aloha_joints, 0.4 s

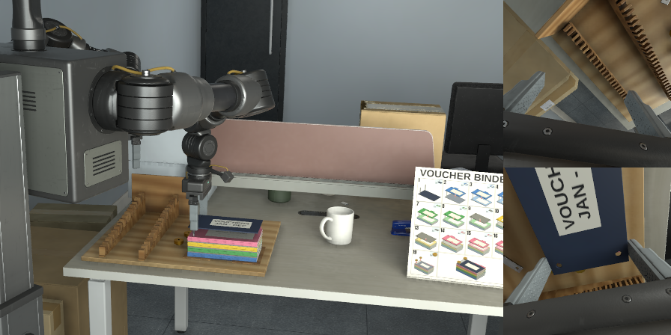R joints 88 10 -113 82 -66 1 55, 546 -108 856, 0 0 -100, -96 -29 0, 104. L joints 102 10 -128 62 -63 27 -71, 651 194 959, 0 0 -100, -59 -81 0, 110. Torso joints 776. Base. Camera -981 -974 1489, 87 41 -27, 43 -90 3
[1.774, 0.170, -2.227, 1.081, -1.097, 0.463, -1.242, 1.00, 1.534, 0.180, -1.976, 1.425, -1.155, 0.022, 0.962, 0.95, 0.776, 0.000, 0.000, 0.000]

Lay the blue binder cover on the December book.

[1.774, 0.171, -2.227, 1.082, -1.096, 0.464, -1.242, 1.00, 1.509, 0.171, -1.986, 1.396, -1.139, 0.011, 0.946, 0.86, 0.776, 0.000, 0.000, 0.000]
